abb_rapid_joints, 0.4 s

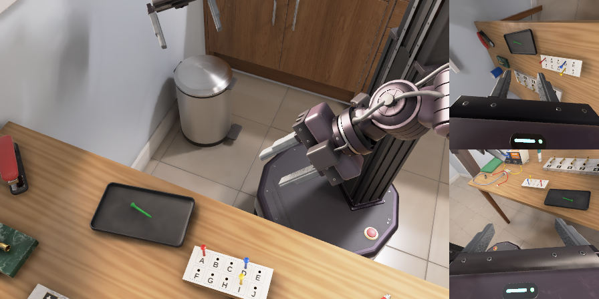R joints 34 42 -46 88 -67 18 -148, 453 -56 243, -9 85 -51, 98 -1 -19, 110. L joints -12 103 -49 132 19 -20 -44, 384 303 235, 68 -22 -70, -43 65 -62, 46. Torso joints 888. Camera 558 636 782, -15 -57 -81, -97 25 0
T_ROB_R: MoveAbsJ [34.2,42.2,-45.5,88.2,-67.1,17.9,-148.0], vmax, fine, tool0;
T_ROB_R: g_MoveTo 110.0;
T_ROB_L: MoveAbsJ [-12.1,103.4,-49.2,132.1,18.9,-20.3,-43.7], vmax, fine, tool0;
T_ROB_L: g_MoveTo 45.9;
Set_torso [888.2];

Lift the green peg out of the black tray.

T_ROB_L: MoveAbsJ [-6.6,86.9,-38.8,125.2,-6.4,-27.4,-24.9], vmax, fine, tool0;
